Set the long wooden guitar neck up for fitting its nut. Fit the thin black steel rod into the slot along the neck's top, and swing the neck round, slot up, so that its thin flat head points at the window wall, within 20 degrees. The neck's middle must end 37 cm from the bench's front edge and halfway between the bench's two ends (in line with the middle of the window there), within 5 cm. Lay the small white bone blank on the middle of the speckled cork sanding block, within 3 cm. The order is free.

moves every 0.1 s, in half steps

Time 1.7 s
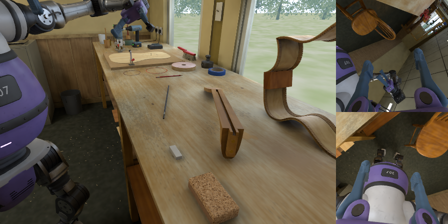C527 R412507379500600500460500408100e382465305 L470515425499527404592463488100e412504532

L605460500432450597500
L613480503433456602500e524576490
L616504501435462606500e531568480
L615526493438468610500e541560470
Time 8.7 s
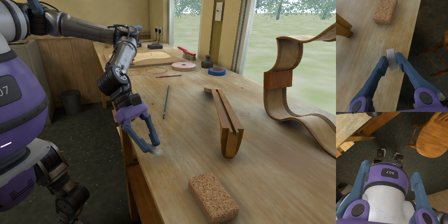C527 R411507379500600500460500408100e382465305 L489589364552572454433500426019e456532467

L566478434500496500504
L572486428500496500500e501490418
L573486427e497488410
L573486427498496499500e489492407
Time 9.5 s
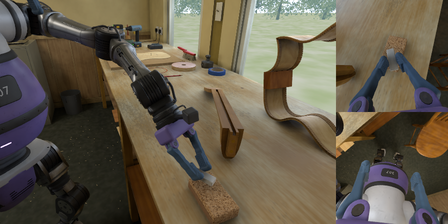C527 R412507379500600500460500408100e382465305 L520584333553573457437500422019e451530427

L524524480
L509524494
L503518500
hold
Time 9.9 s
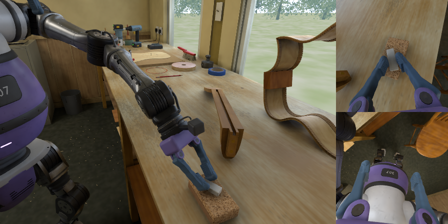C527 R412507379500600500460500408100e382465305 L522588331554572457438500422019e446532419

L500500500500498500500
hold
hold
L500500500500500500513
hold
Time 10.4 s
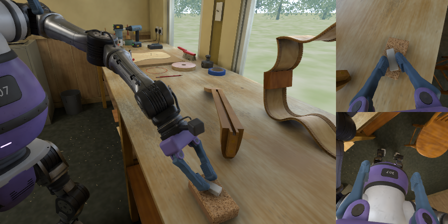C527 R412507379500600500460500408100e382465305 L522588331555572457438500421019e446532419

hold
hold
hold
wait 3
L497474505500502500540
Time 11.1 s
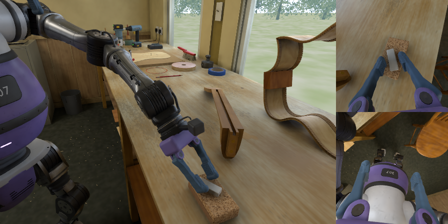C527 R412507379500600500460500408100e382465305 L522588331555572457438500421032e446532419

L490446510502504501540
L491426523508512503540
L495424535515520506540e528452544
L506436558518524505526e528454554
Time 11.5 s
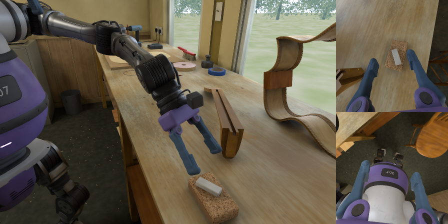C527 R412507379500600500460500408100e382465305 L520574336550575457432503427075e452524428

L515456576518524505500e525470562
L523476589518524505500e520482565
L528492593519526504500e515488559
L529498594520526502500
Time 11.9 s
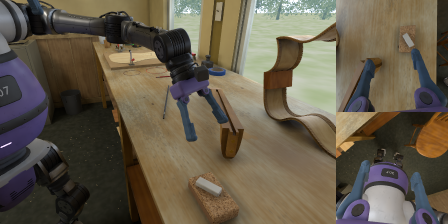C527 R412507379500600500460500408100e382465305 L525568355540583460419511442090e457519442

L528498593519524501500
L529498594519524501500
L529498594520524499500
L529498594519524497500
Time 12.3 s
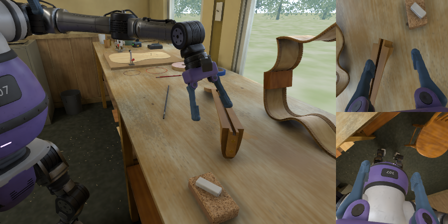C527 R412507379500600500460500408100e382465305 L530567373533588465411517458090e459518453

L531498592519524497500
L531496592518524495500e501488537
L531496592518524495500e500486534
L529496594519524494500e498492535
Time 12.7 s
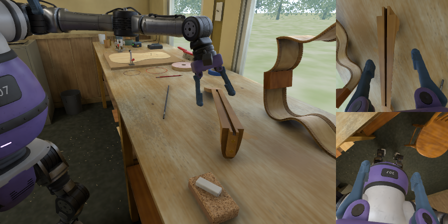C527 R412507379500600500460500408100e382465305 L537566394530591471405525479090e459516462

L531498592517524493500e499492533
L532506591516522491500
L532514583516522491500
L528526558512516494500
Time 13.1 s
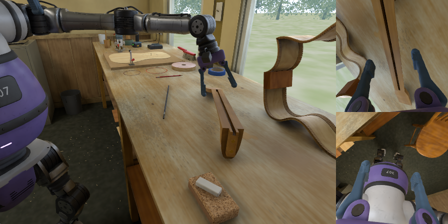C527 R412507379500600500460500409100e382465305 L545567416531593479405532502090e458516469

L520538531506508495500
L510528510
hold
hold
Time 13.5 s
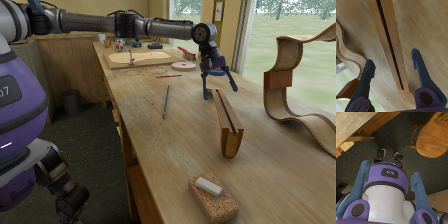C527 R412507379500600500460500408100e382465305 L547573420532592480406534507090e458519468

hold
hold
L504520498
L508538496
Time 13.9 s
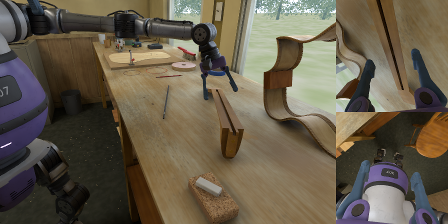C527 R412507379500600500460500408100e382465305 L548574420532592480406534507090e458520467

L509546494
L510542492
L506536495
L505524496
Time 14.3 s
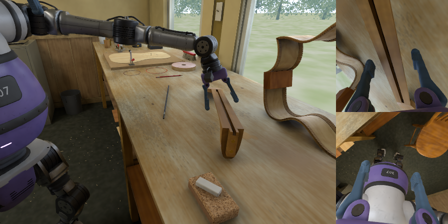C527 R412507379500600500460500408100e382465305 L549583419532592480406534507090e458524461

L503514500
hold
hold
L500498500500500500460
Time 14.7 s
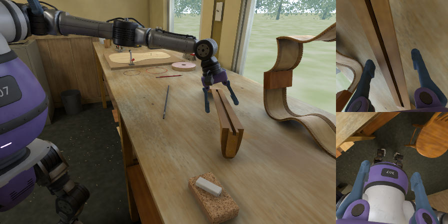C527 R412507379500600500460500408100e382465305 L550585419532592480406534507090e458525460

L500500500500500500460
L501500498500500500460
L500500500500500500460
L500500500500500500460
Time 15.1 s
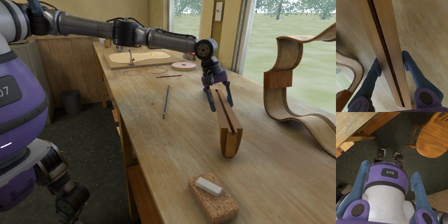C527 R412507379500600500460500408100e382465305 L550585419532592480406534507046e458525460

L500500500500500500460
L500500500500500500490
L500500500500500500490
L500500500500500500490
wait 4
L497488505500506500500
L494478513500514500500
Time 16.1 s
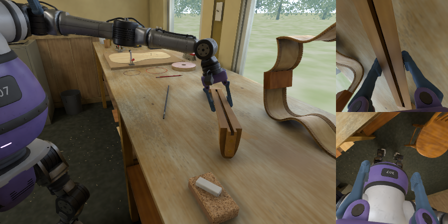C527 R412507379500600500460500408100e382465305 L549585419532593479406534509045e458525461

L488476524500522500500
L484482530500528500500
L481490533500532500500
L481494533499532502500e492496539
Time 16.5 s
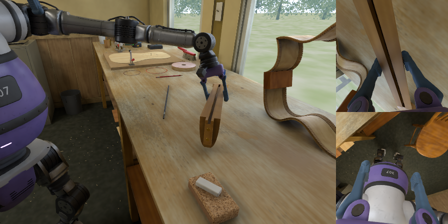C527 R412507379500600500460500408100e382465305 L546581425527593473411534529045e457524470

L481496533499530502500e494496533
L480496535500532500500e495500531
L480498535500532500500e496502527
L480498535500530500500e494502525
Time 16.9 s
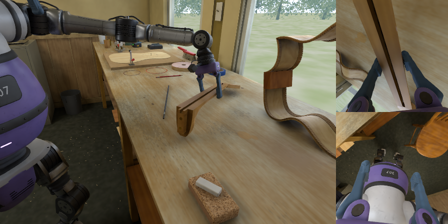C527 R412507379500600500460500408100e382465305 L542581433519593467421534551045e456524477

L481498533500530500500e495502521
L481498533500532500500e497500515
L480496535500532500500e497500515
L480496535499530502500e498498510
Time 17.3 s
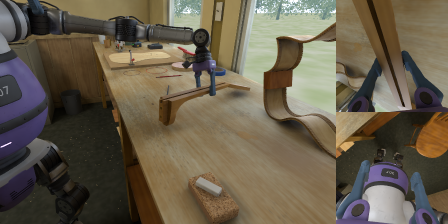C527 R412507379500600500460500408100e382465305 L538581441510592463437534570045e455525481

L480498535499532502500
L483500535500532500500
L481504533502530501500
L481510531502528501500
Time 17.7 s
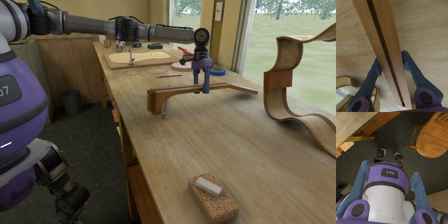C527 R412507379500600500460500408100e382465305 L534582448501592461454535582045e455525482

L489514519500518500500
L496516509500506500500
L498510503
hold
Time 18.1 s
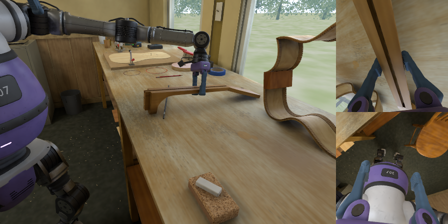C527 R412507379500600500460500408100e382465305 L532585451496592462464534587045e455526481

hold
hold
L500500500500500500535
hold
hold
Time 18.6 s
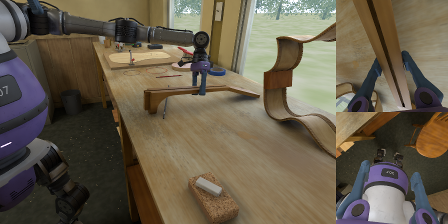C527 R412507379500600500460500408100e382465305 L532585451497592462464535587053e455526481

hold
hold
hold
hold
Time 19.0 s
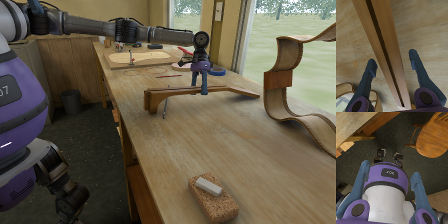C527 R412507379500600500460500408100e382465305 L532585451497592462464535587080e455526481

hold
hold
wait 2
L499476509
L496452517503498500500
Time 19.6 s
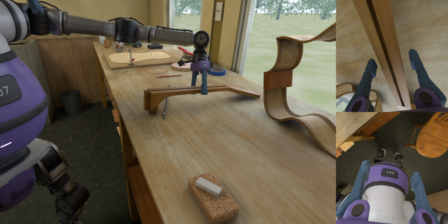C527 R412507379500600500460500408100e382465305 L532583452496592462464534587080e454525482

L488450521506486499500
L481460521507474500500
L471470521509470501500e470482571
L462478520510470502460e467478568
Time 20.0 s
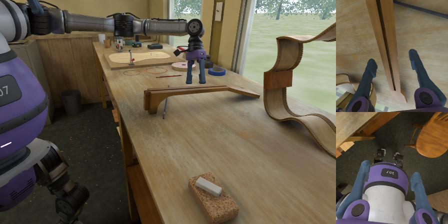C527 R412507379500600500460500408100e382465305 L528574457503594467450530581080e449521497

L457488519510468502460
L456494518510468502460
L452498516509468504462
L452500516509470504500
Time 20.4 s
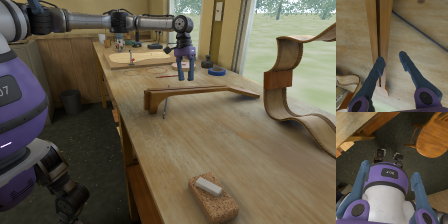C527 R412507379500600500460500408100e382465305 L518572460508597477431522568029e441519509

L454502517509470504500
L454504517508468506500
L454508517510468507500
L455516515510470507500
